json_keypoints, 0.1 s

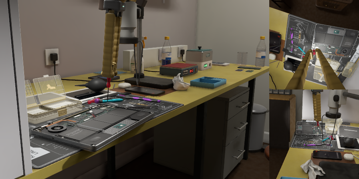R 839 -156 139, 12 0 -99, -31 95 -4, 12. Camera 305 569 274, 51 -84 -22, -86 -52 0
{"arm": {"points": [825.0, -156.0, 258.1, 844.4, -171.3, 139.6, 834.5, -141.1, 138.3]}}

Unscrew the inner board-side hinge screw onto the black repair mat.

{"arm": {"points": [843.3, -145.7, 255.8, 860.9, -156.9, 137.2, 859.2, -136.9, 136.8]}}
